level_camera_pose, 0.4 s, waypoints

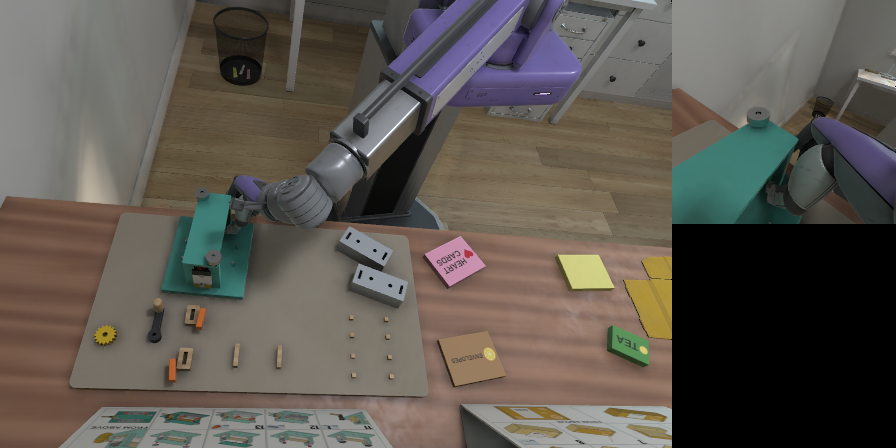R -80 717 504, -44 89 -12, -26 0 97, 19, tips 15 21 122, 15 74 123, 6 36 87, -8 31 78, -18 32 70. Base. Camera 766, 14 81 58, 98 -18 0
R480679376456589488474500597019t500500500i500500500m500500500r500500500l500500500 B500500500

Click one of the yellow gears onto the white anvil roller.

R479679376456589488474500596018i500498500r500500499
